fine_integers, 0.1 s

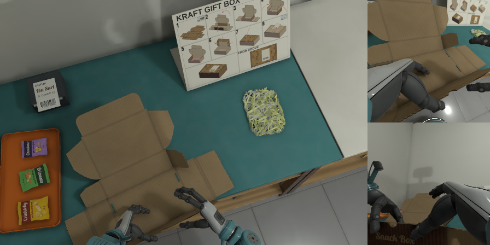R 398 -73 99, 47 81 -36, 70 -10 70, 96, tips 15 -12 123, 21 106 124, 4 106 125. L 390 33 43, -25 -67 -70, -93 -3 37, 92, tips 18 1 124, 21 -98 126, 8 -113 122. Base. Camera 185 -13 1338, 36 -12 -93, -30 -95 0
39839,-7251,9924,-14621,-20350,-17161,9600,1514,-1228,12298,2090,10580,12379,435,10639,12507,38978,3329,4291,18174,-15151,3263,9166,1801,72,12374,2113,-9843,12563,784,-11346,12202,0,0,0

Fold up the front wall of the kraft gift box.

40473,-5681,9416,-13884,-20488,-17152,9600,1505,-1241,12319,2092,10585,12377,431,10624,12509,38963,3487,2869,18223,-14813,2693,9474,1670,-237,12375,2107,-9840,12564,-288,-12568,11885,10,6,-1
